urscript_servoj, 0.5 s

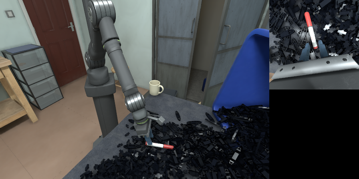R joints -20 51 87 22 33 -65, 565 244 780, 11 26 -96, 92 -38 0, 32. Camera 1006 122 1348, -84 12 -53, 17 98 -6
servoj([-0.3431, 0.8834, 1.5185, 0.3861, 0.5816, -1.1417])
rq_move(181)

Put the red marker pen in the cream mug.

servoj([-0.3488, 0.8991, 1.5157, 0.3911, 0.5670, -1.1420])
